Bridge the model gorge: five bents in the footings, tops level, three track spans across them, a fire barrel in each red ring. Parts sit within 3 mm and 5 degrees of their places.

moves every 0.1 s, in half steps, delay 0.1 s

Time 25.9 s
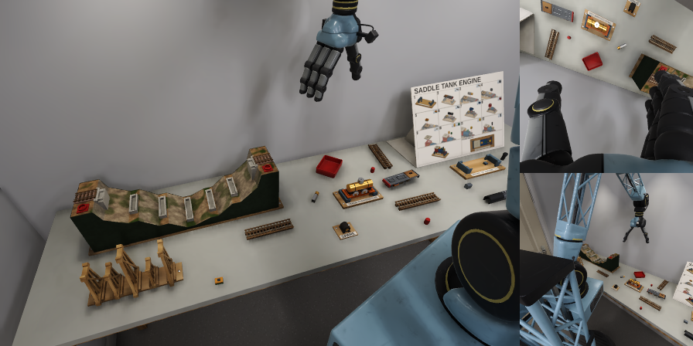C541 R551590450500600500417500444152t500408676i530590678m500590678r470590678e579474348

hold
R485504489500506500500t500503500i500497500m500497500r500497500
R462510474500514500500t500507500i500493500m500493500r500493500
R440516458500522500500t500510500i500490500m500490500r500490500
R429518451500526500500t500510499i500490499m500490499r500490499
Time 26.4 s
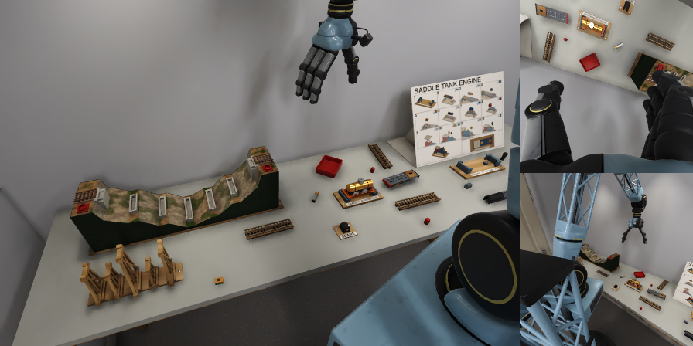C541 R544592446500600500413500451145t500414677i530583679m500583679r470583679e577473346

R421522444500530500500t500509499i500490499m500490499r500490499
R414524440500534500500t500508500i500490500m500490500r500490500
R409526436500534500500t500507500i500490500m500490500r500490500
R409526435500534500500t500507500i500489500m500489500r500489500
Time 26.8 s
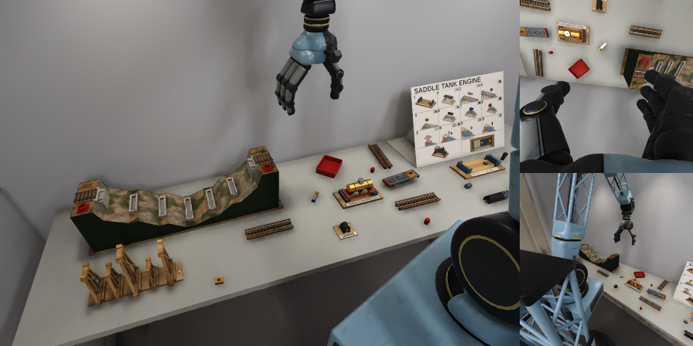C541 R527597434501600501404501472122t500425676i530570678m500570678r470570678e571472342

R409526435499534502500t500507500i500489500m500489500r500489500
R409526436499536502500t500507499i500489500m500489500r500489500
R409526436499536502500t500508499i500489500m500489500r500489500
R409526436498536499500t500509500i500488500m500488500r500488500
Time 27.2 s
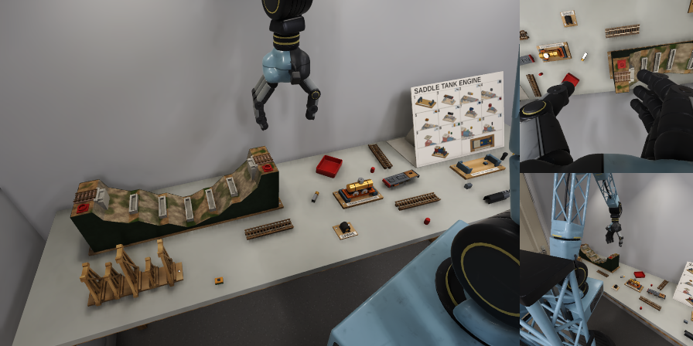C541 R509602421500600501400500497100t500433676i530557678m500557678r470557678e565472340

R409526436498534499500t500509500i500488500m500488500r500488500
R409526436499534502500t500510500i500489500m500489500r500489500
R409526436499536502500t500510500i500495500m500495500r500495500
R409524436499536502500t500510500i500496500m500496500r500496500
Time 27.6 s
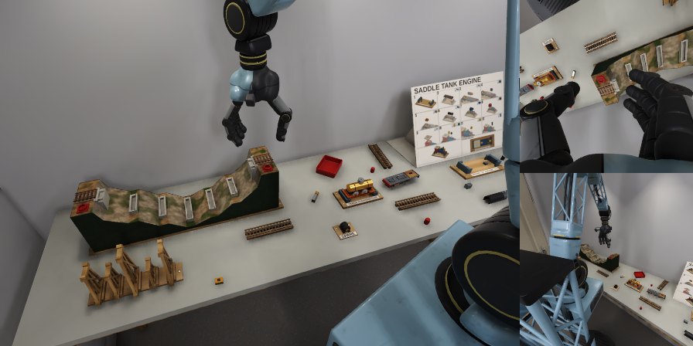C541 R490608408501600500402500522078t500443676i530544678m500544678r470544678e557474340

R409526436500534500500t500510500
R409526436500534500500t500510500
R409526436499536502500t500502500i500497500m500497500r500497500
R409526436499536502500t500501500i500499500m500499500r500499500
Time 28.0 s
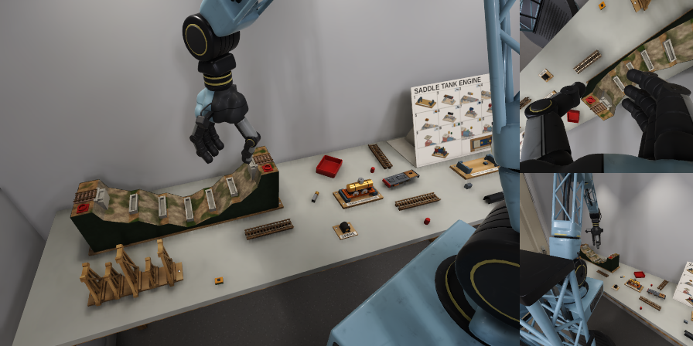C541 R471613395501600500411501545066t500453676i530542678m500542678r470542678e547476340

R411526437499536502500t500503500
R409526436499534502500t500503500i500499500m500499500r500499500
R409526436499534502500t500506500i500498500m500498500r500498500
R409528436500534500500t500502500i500501500m500501500r500501500
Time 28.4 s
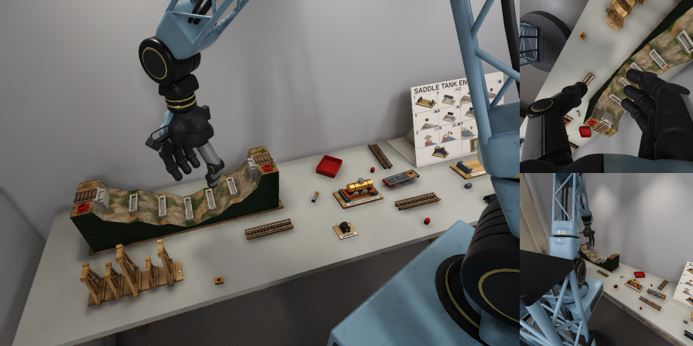C541 R452618383500600500425501566062t500455676i530541678m500541678r470541678e535481339

R409528436500536500500i500501500m500501500r500501500
R409528436501536502500
R411526437501536502500
R411528437499534502500
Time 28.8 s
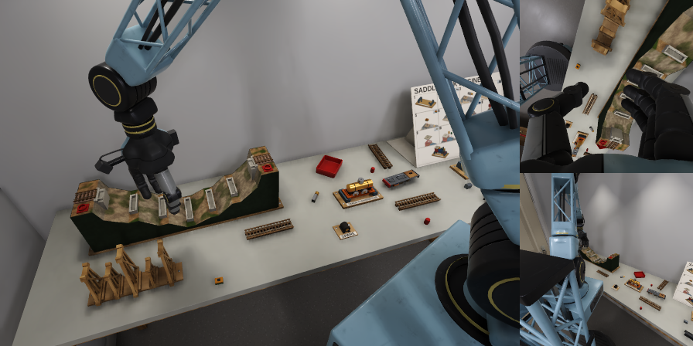C541 R434624370500600500444500583062t500456676i530541678m500541678r470541678e521487335

R409528436500534500500
R409530436500534500500
R418526441502532501500
R429524451501528502500
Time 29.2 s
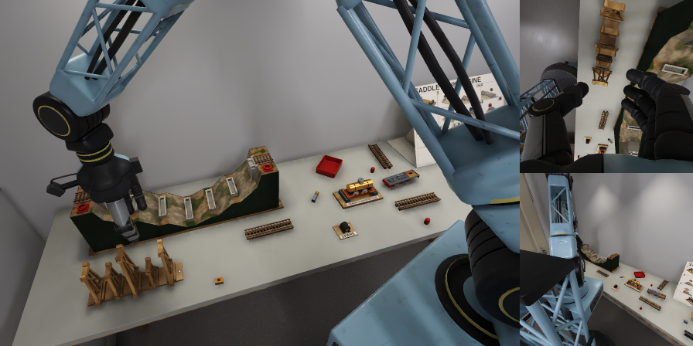C541 R416630357501600500465500594062t500456676i530541678m500541678r470541678e507495330

R453522469499518502500
R479520485499508502500
R497514497
hold
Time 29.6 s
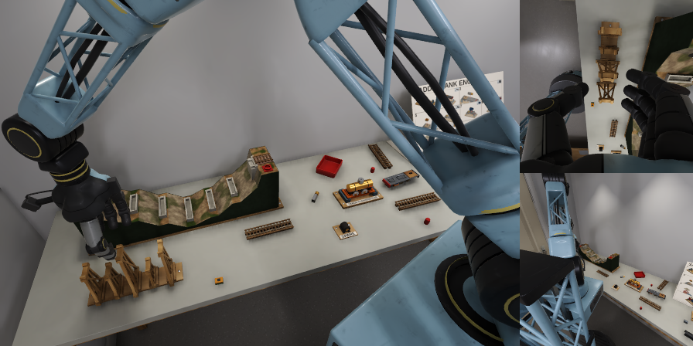C541 R409634353500600500473500596062t500456676i530541678m500541678r470541678e501499327

R502500501
hold
hold
hold
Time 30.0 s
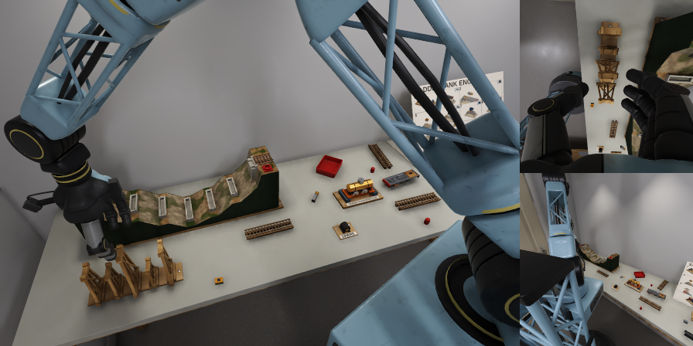C541 R410634353500600500472500596062t500456676i530541678m500541678r470541678e501499328

R500502500
R498512501
R495526503500502500500
R493544502
R493556502
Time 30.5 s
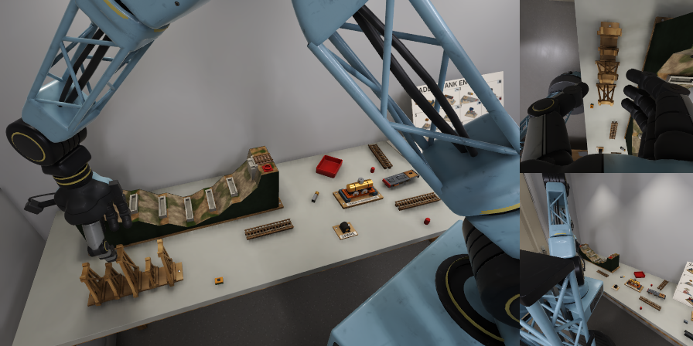C541 R409638353500600500473500596062t500456676i530541678m500541678r470541678e499501328

R496558501
R499550502
R500534500501500502500
R502522501
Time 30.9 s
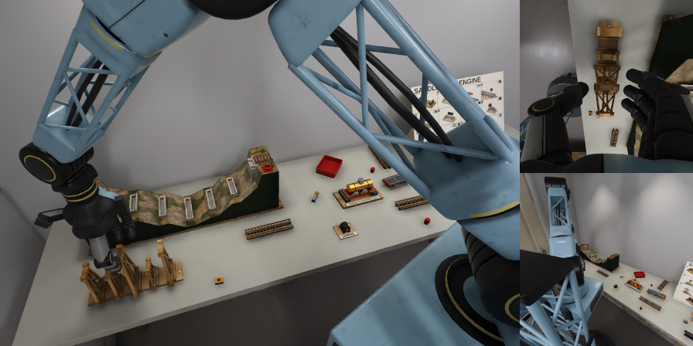C541 R408648354500600500473500596062t500456676i530541678m500541678r470541678e494506329

hold
hold
hold
hold
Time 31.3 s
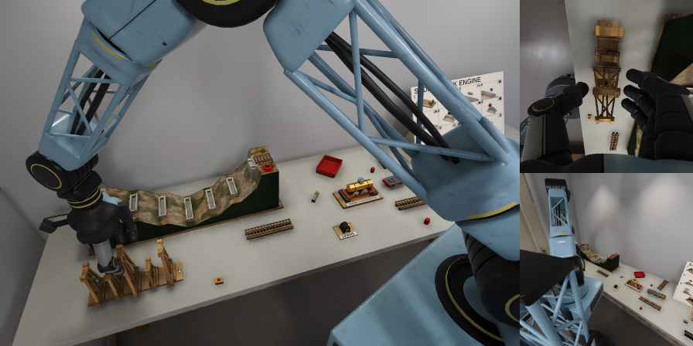C541 R408650354499600501473499596062t500456676i530541678m500541678r470541678e494507329

R500500500
Rt500506500m500496500
Rt500505501m500498501
Rt500506500m500494499
Rt500506500m500494499
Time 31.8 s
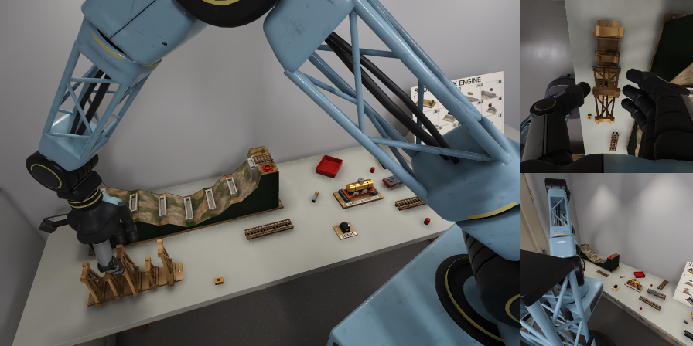C541 R408650354499600501473499596055t500461677i530541678m500539678r470541678e494507329

Rt500507500
Rt500507500m500494499
Rt500507500m500495499
Rt500507499m500494499
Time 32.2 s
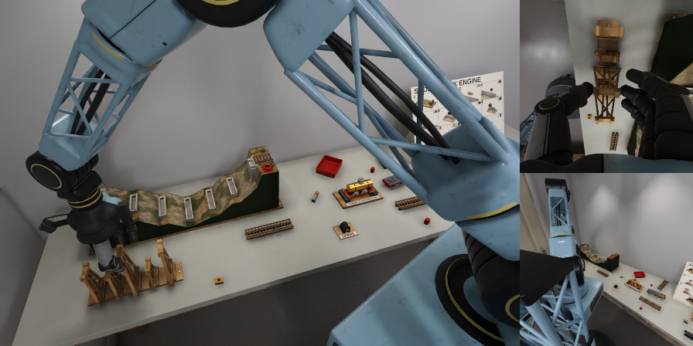C541 R408650354499600501473499596044t500467677i530541678m500534677r470541678e494507329

Rt500507499
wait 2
R502482501
R502460501
R501436502
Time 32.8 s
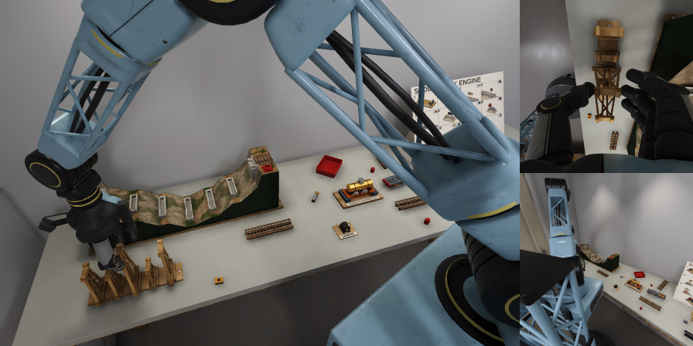C541 R408647354499600501473499596044t500468677i530541678m500535678r470541678e496505329

R504424507
R508412521
R517406541
R526416565
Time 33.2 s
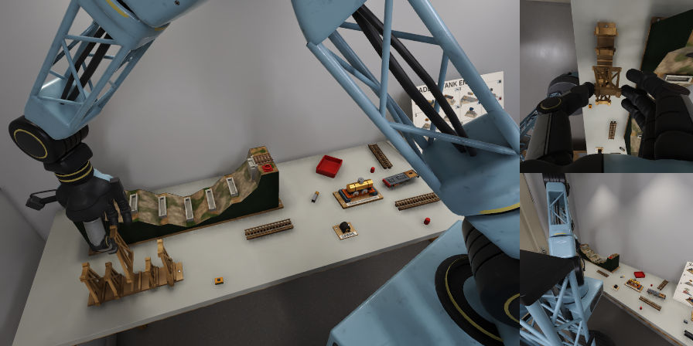C541 R410630358499600501473499596044t500468677i530541678m500535678r470541678e503497329

R534436586
R540462600
R543476605
R545492606
